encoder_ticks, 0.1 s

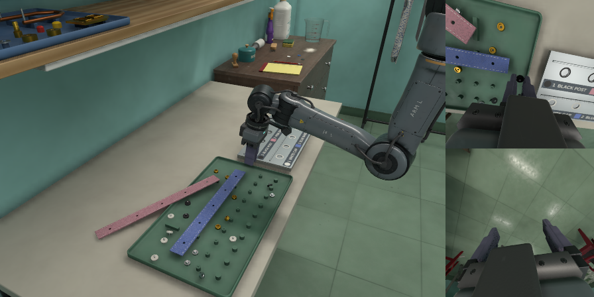R joints 17 1 3 84 -1 -101 -2, 527 -268 46, 0 0 -100, 0 -100 0, 94. L joints -1 5 38 102 23 -99 -10, 335 552 51, 8 9 -99, 77 -64 0, 15. Torso joints 480. Base. Camera -502 835 627, 83 -19 -52, -23 -97 -1
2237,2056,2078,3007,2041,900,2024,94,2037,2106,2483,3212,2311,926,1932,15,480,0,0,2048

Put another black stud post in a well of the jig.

2237,2056,2078,3006,2041,900,2024,94,2066,2114,2411,3187,2324,925,1991,9,480,0,0,2048
